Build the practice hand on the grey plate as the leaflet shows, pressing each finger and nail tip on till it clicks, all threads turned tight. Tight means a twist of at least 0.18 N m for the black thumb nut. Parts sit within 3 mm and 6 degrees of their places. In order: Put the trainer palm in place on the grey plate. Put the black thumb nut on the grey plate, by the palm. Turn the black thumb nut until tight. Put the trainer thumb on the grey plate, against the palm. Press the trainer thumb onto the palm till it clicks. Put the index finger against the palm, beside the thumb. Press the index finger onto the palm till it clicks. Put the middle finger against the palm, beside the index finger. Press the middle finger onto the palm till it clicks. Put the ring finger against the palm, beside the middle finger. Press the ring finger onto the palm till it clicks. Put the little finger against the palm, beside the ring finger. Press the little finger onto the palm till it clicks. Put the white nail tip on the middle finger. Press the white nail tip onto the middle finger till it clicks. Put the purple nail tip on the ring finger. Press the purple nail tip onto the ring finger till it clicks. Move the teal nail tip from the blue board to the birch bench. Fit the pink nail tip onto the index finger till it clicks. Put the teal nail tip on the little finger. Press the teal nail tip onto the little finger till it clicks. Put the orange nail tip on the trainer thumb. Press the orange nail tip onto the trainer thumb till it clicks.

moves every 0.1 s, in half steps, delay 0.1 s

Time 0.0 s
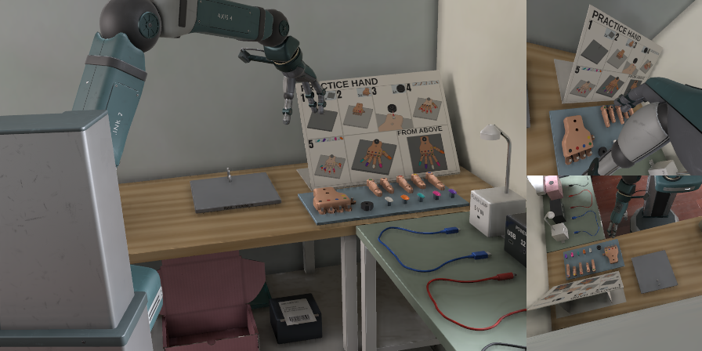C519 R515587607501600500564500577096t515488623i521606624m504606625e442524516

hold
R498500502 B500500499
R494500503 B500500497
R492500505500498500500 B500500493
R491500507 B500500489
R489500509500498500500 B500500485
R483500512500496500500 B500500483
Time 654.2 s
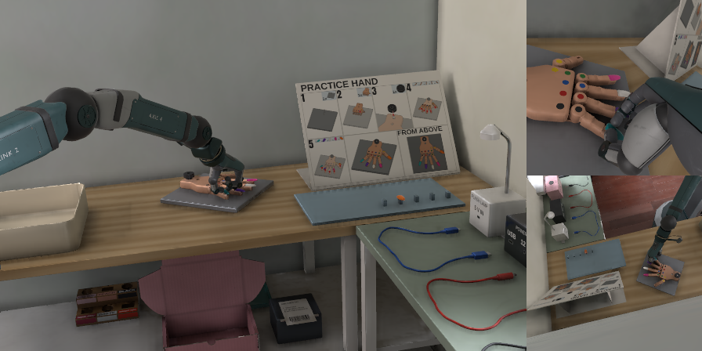C519 R464643634482596520581503559001t518535607i518557608m506544569e405563535

hold
hold
R498500500
R500498500
hold
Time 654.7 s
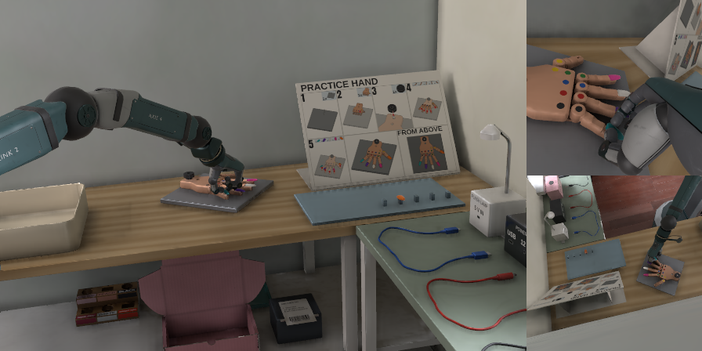C519 R464643634482596520581503559000t518535606i518557608m506544569e405563535

hold
hold
R500500500
R500502500
R500504500
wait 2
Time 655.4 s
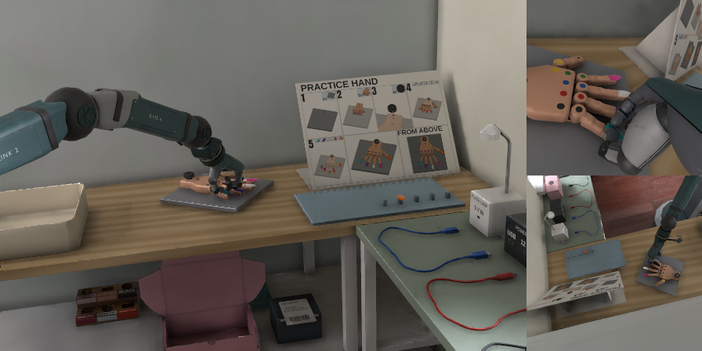C519 R464643634482596520581503559000t518535606i518557608m506544569e405563535

hold
R500504498
R500506498
Rt499501499
hold
hold
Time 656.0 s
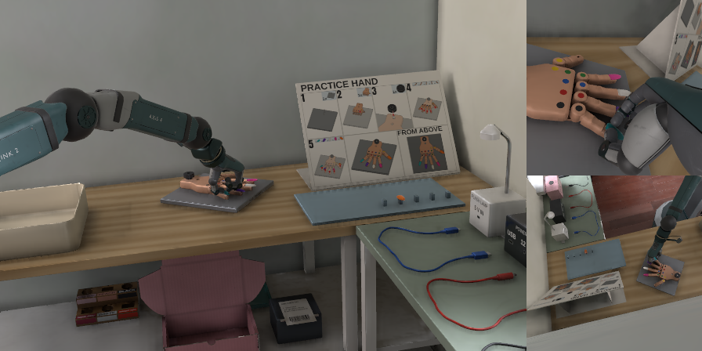C519 R464643634482596520581503559000t518535606i518557608m506544569e405564535

R500506498
hold
R500508498
R498510500
hold
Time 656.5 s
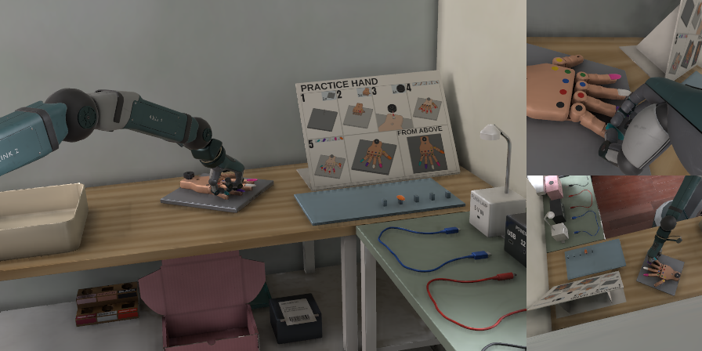C519 R464644634483596520581503559001t518535606i518557608m506544569e405564535

hold
hold
R500510498
R500512498
R500514498
R498514498
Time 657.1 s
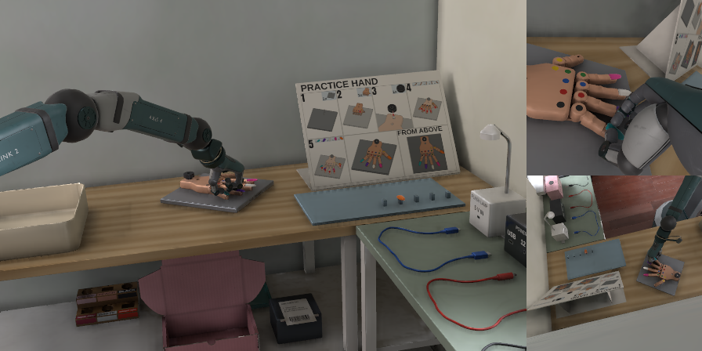C519 R464644634483596520581502559001t518535605i518557608m506544569e405564535

hold
hold
R500514498
hold
R500516498
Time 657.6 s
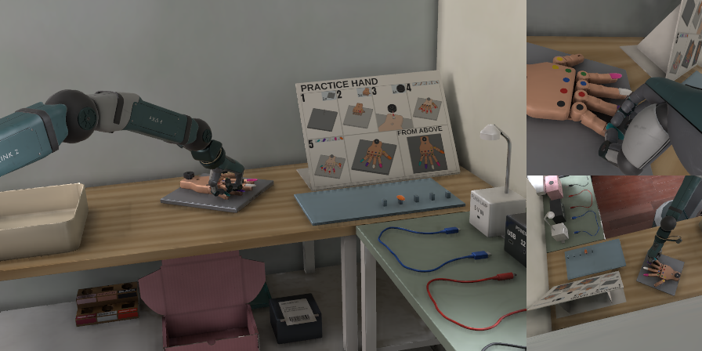C519 R464644634483596520581502559001t518535605i518557607m506544569e405564535

hold
hold
R500518498
R500520498
hold
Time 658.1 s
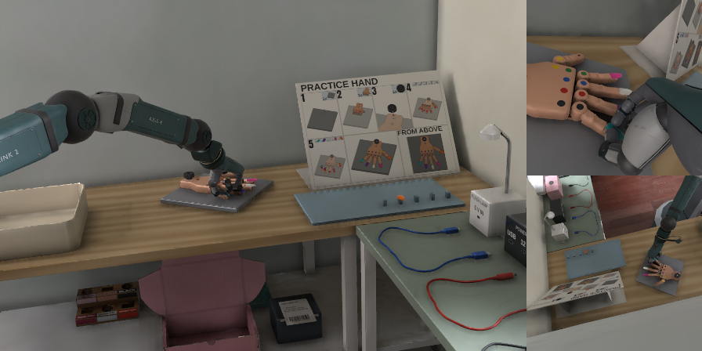C519 R464645634483596520581502559001t518535605i519557607m506544569e405565535

R500520498
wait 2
R500516498
R500510498
R500506498
R500502498
hold
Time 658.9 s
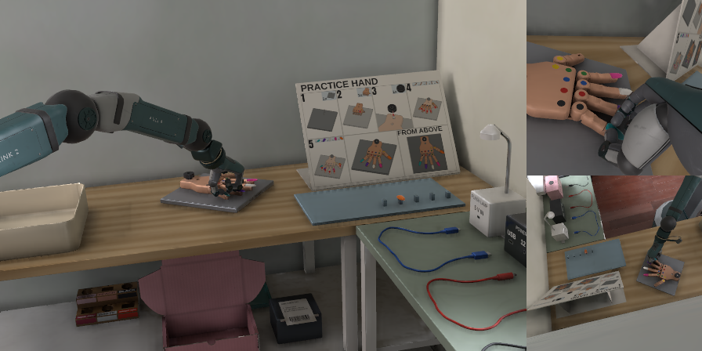C519 R464644634483597520581503559001t518534606i519557607m506544569e405564535

hold
R500500500
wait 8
Rt500501500i500499500
R500502498t500499500i500501500
Rt500497500i500503500
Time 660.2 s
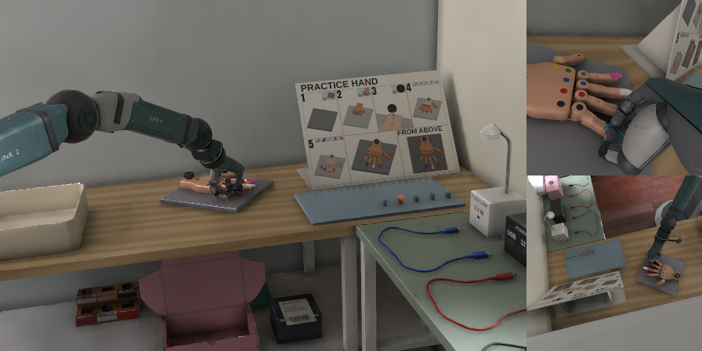C519 R464644634482596520581503559001t518534606i519556608m506544569e405564535

Rt500495500i499505500
Rt500495501i499505500
Rt500498500
Ri499504501
Ri499504501
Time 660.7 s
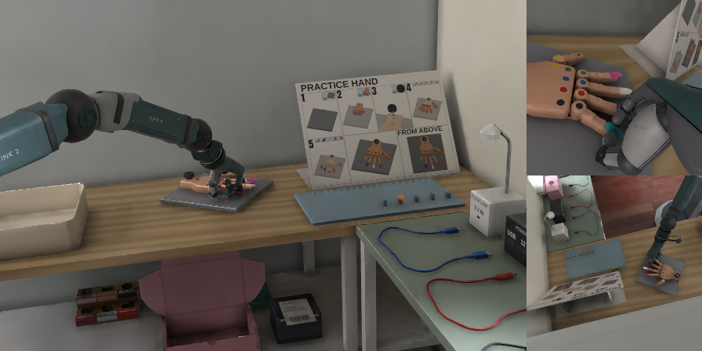C519 R464644634483596520581503559008t518530606i518561607m506544569e405564535

Ri499505501
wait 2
Ri499504501
R500494500
R498488500
R496488500i500501500m500500501
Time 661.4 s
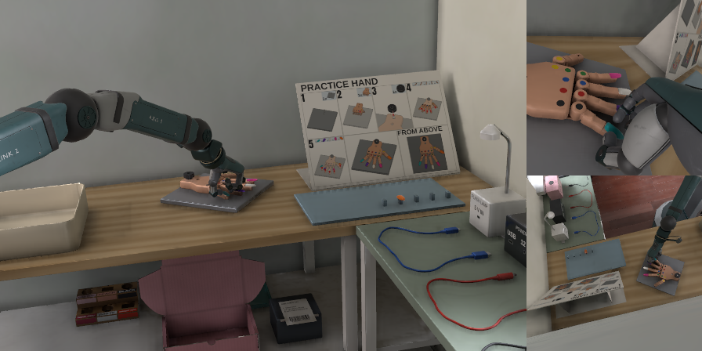C519 R464643634483596520581503559010t518530606i517566608m506544569e405563534

R494490499i500498500m500500503
R492492497m500500504
R490496495i500498500
R490502495500500500500m500500502
R494504497
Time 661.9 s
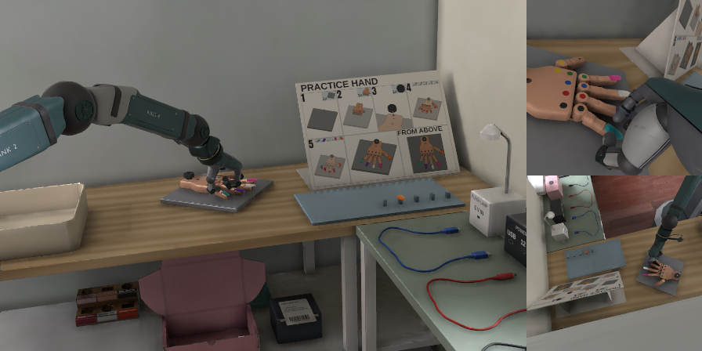C519 R462642633482596520581503559009t518530606i517564608m506543573e404559534

R498504498
R500504498
hold
hold
hold
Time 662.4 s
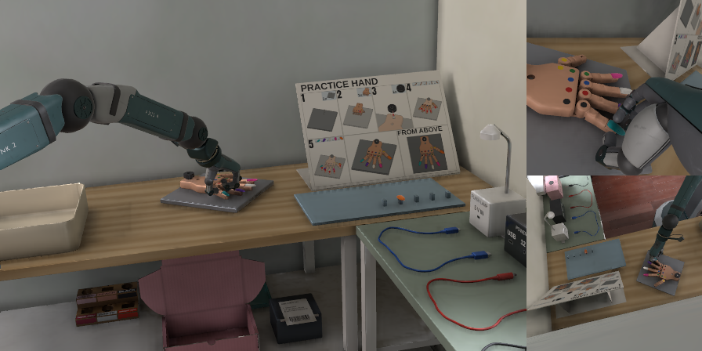C519 R462643632482596520581503559009t518530606i518564608m506543574e404559534

R498500498
R496500498
R496500498
R498502498
R500504500
R500506500i500499500
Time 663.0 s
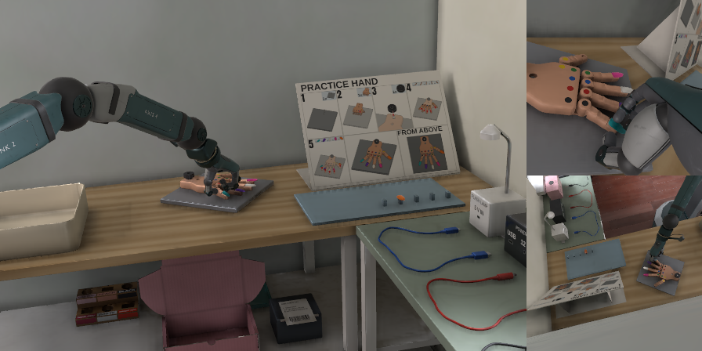C519 R461643632482596520581503559009t518530606i518564608m506543574e404558534

hold
hold
hold
R498506500
R498508500
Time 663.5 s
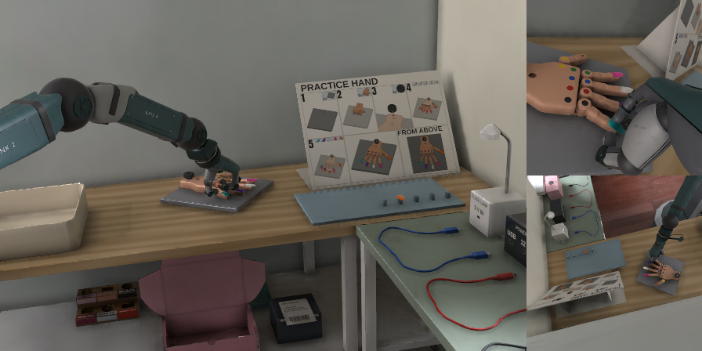C519 R462643632482596520581503559008t518530606i518563607m506543574e404559534

R500510500
hold
R498510498
Ri500502502
R498508498
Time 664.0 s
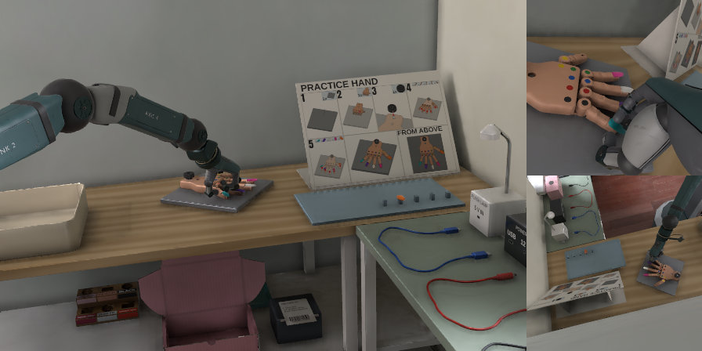C519 R462644632482596520581502559008t518530606i518563607m506543574e404559534

hold
Ri499502503
hold
hold
R498502500
R498494500i499503503
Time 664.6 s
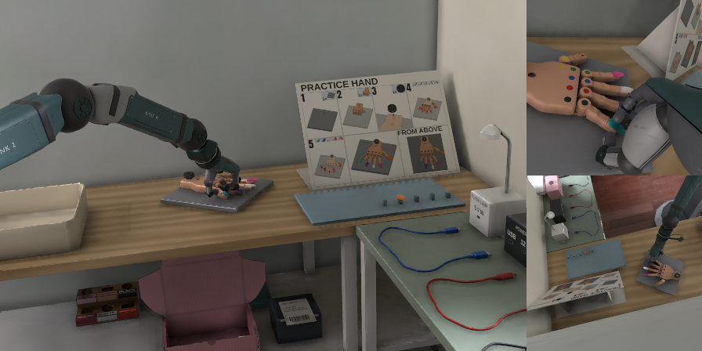C519 R462643632483596520581502559008t518530606i518563607m506543574e404559534

R502488498
R507482493
R517476486i500499499
R521476482500502498500
R517486486i501498498
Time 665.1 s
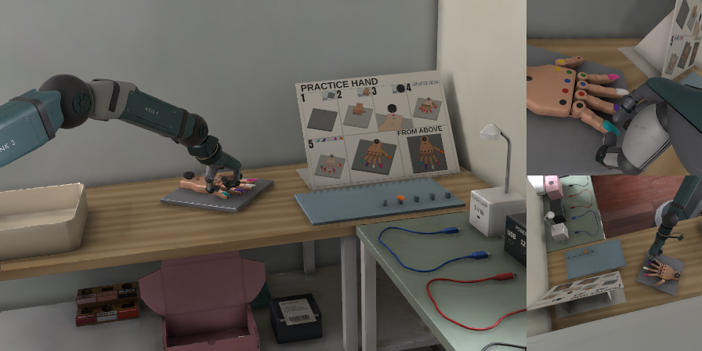C519 R464639630483597520581502558009t518530606i517565609m506543574e405555532

Ri500499499
hold
hold
R502496498501506506500
R504496496501514512500
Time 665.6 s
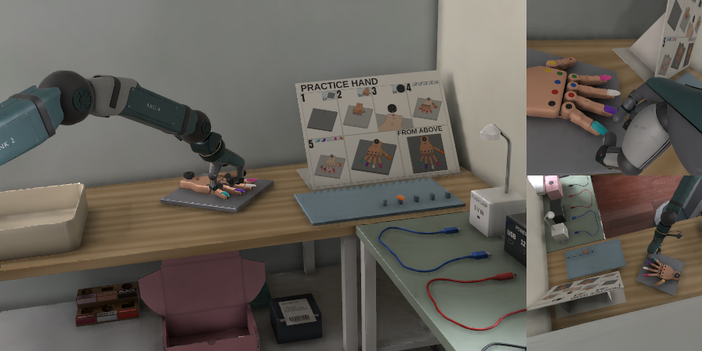C519 R465638629483597520582502558009t518530606i518564608m506543574e405555532

R505496492501520516500
R507496491502524518500
R507492491504528520500
R507492491504532522500
R507492489502534524500
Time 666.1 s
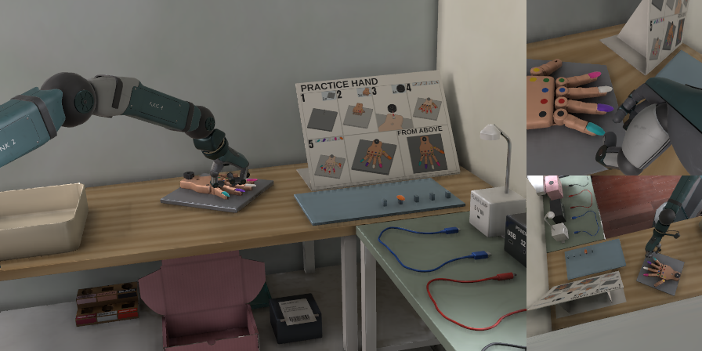C519 R466637628473593527590515540009t518530606i518564608m506543574e406556531

R509494489502536524500
R511496489502536524500
R511496489502536524500
R509498489502536522500
R509498489502536520500
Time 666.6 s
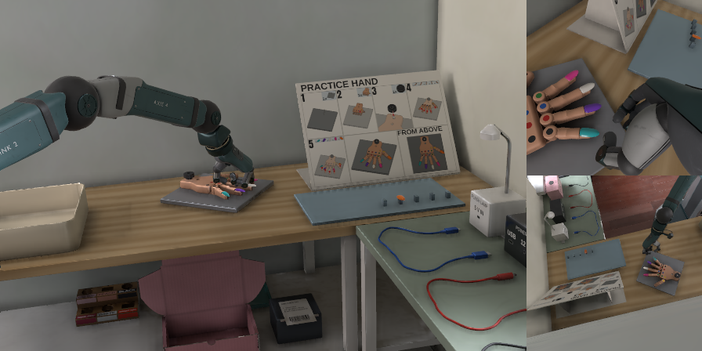C519 R468635626465585538593534511009t518530606i518564608m506543574e408558531

R509500489500532518500
R509498491499528516500
R505500494499524514500
R503498494501522510500
R504500496501512506500
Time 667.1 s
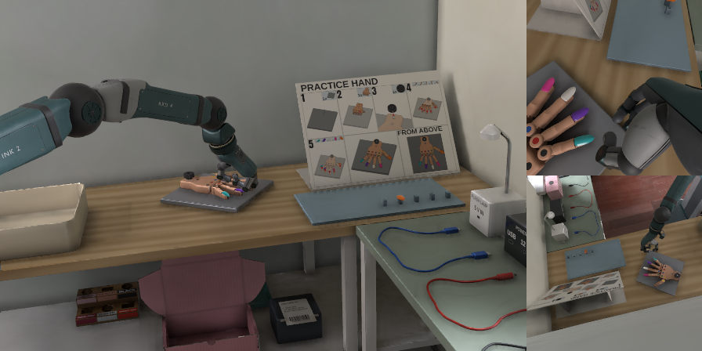C519 R470635624464580548587547487009t518530606i518564608m506543574e409561531

hold
hold
R500498500500500500500
R498498500
R498500502500492496500
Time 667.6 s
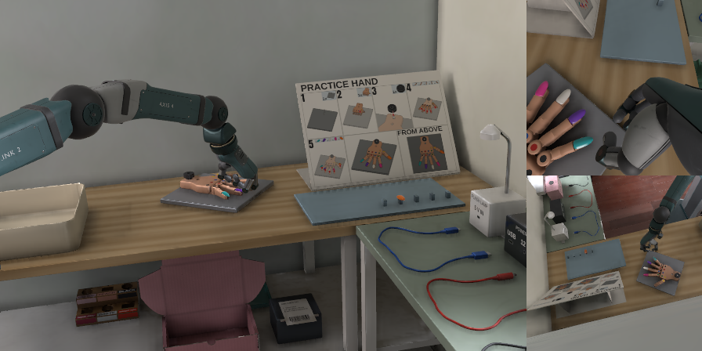C519 R471635624464579549586549484009t518530606i518564608m506543574e410562531

R496502502499484492500
R494504503501476488500
R492504503501472486500
R492504505500468482500
R493504507498466480500
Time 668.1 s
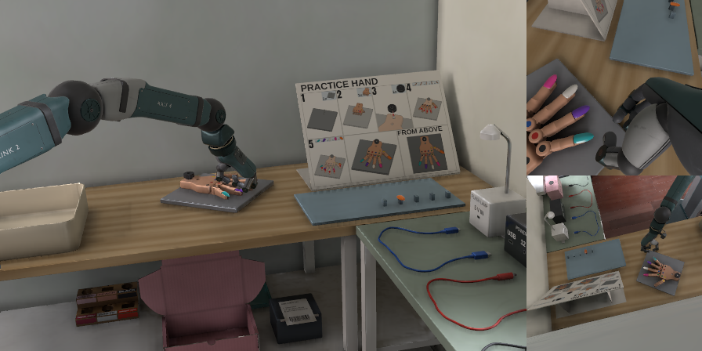C519 R469636624464583543591540499009t518530606i518564608m506543574e409558531

R491504507498466480500
R490504505498464478500
R492504505498464476500
R493506507498464476500
R493506507498466476500
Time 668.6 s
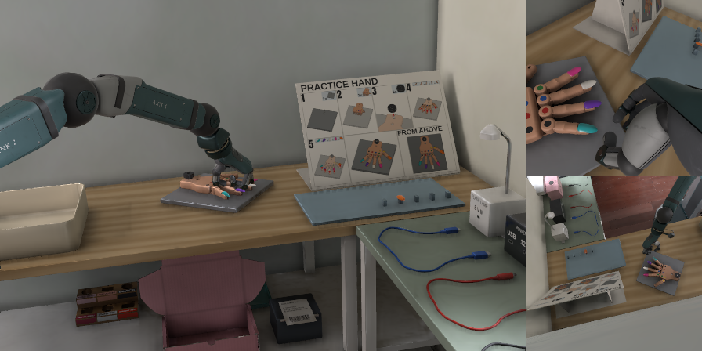C519 R467637625469590530593523529009t518530606i518564608m506543574e407555531

R490506505496468476500
R492504505496470478500
R493504507496474480500
R494504505498478482500
R494502503499482486500
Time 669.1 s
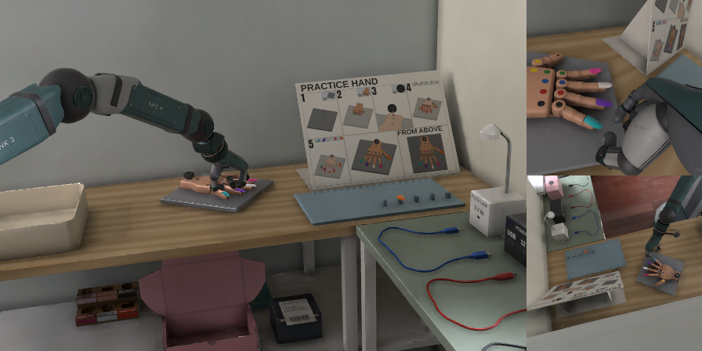C519 R466639626480596521585506552009t518530606i518564608m506543574e406553531

R496500502499488492500
hold
R500500500500500500500
hold
R498502502
R487508515
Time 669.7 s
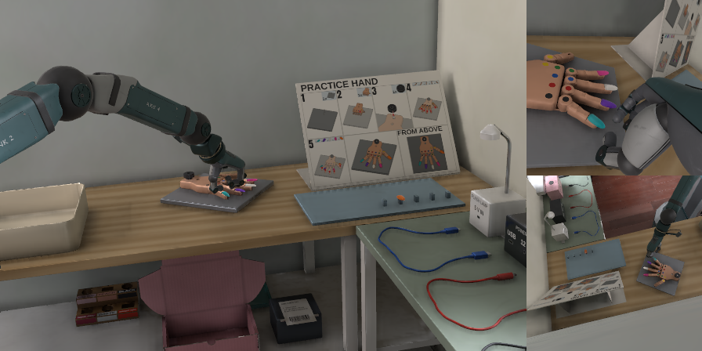C519 R465639627484597519582502558009t518530606i518564608m506543574e405553531

R478514528502498502500
R477514530
R480510526502500502500
R487508515
R493506507
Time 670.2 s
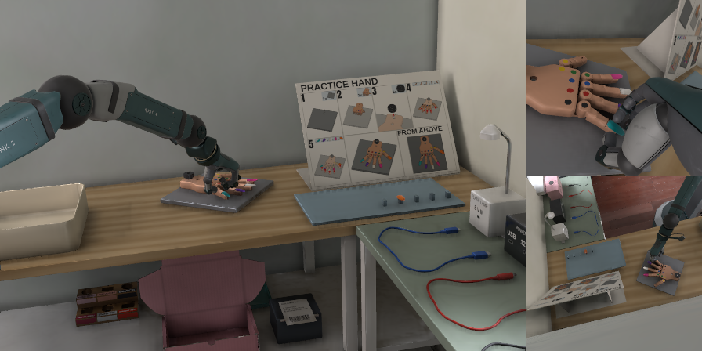C519 R461642633482596520581503559009t518530606i518564608m506543574e404558534

R498504502500500500500
hold
hold
hold
R500502498
R500504500
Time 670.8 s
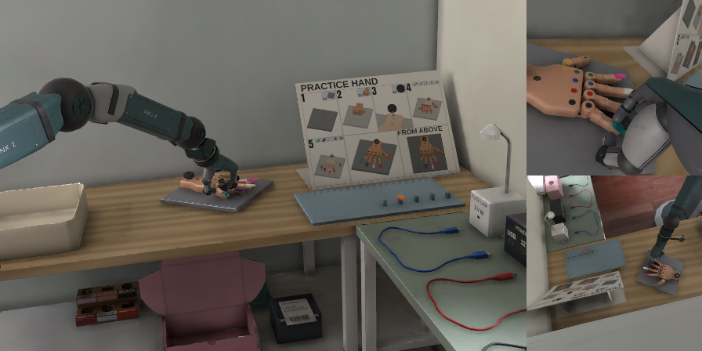C519 R460643633482596520581503559009t518530606i518564608m506543574e404559534

R500506500
R500508500
R500510498
R500510498
hold
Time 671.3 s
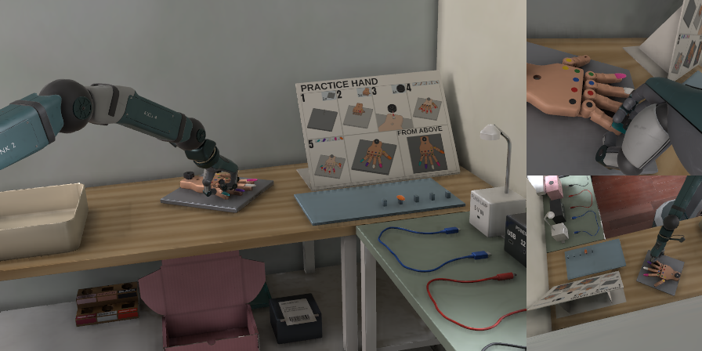C519 R460643633482596521581503559008t518530606i518563607m506543574e404559535

hold
hold
R500500498
R500492498
R503486494i500502502
R509480487i500501501
